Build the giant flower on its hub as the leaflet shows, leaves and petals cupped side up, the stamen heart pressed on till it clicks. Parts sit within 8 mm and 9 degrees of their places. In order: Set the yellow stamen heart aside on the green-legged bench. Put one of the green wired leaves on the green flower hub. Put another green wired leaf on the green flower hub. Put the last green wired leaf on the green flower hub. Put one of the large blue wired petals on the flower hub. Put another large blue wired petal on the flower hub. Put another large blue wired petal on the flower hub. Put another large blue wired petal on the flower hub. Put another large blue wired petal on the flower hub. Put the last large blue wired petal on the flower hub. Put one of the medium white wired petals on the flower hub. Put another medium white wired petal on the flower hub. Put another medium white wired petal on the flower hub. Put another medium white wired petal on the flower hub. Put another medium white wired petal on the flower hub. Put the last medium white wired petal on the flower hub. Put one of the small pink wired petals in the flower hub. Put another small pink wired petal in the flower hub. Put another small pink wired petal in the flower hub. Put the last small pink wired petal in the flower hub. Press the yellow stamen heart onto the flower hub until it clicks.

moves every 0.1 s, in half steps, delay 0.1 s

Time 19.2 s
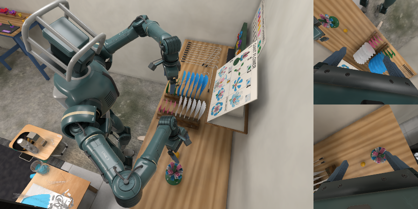C554 R532710330535591477445500417110e480644278 L516661400497600503474496597106e484621465

R492562540502502501460 L524572599511458509460
R491570544500502500460 L522576605510456507460
R490576545500500500464e541528544 L520574606508456506460e486532567
R486580545e539532548 L517574606508454506460e481530564
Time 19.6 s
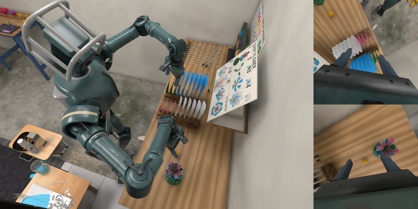C554 R530726339534591476444499417074e488650286 L521677423489599508445487582070e483628480

R485582542e533540546 L512574605508454506460e480536563
R483586535500502500500e528546542 L510576606506456505460e475536562
R482586529e522548540 L510576606506458502465
R483580522501500498500 L508576605506456502500
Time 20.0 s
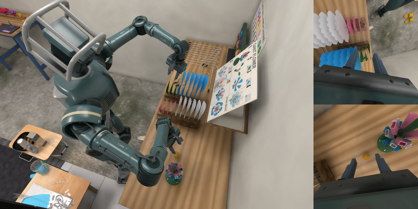C554 R527745347534591475443499418056e495660296 L523694446482598508421481558034e477636493

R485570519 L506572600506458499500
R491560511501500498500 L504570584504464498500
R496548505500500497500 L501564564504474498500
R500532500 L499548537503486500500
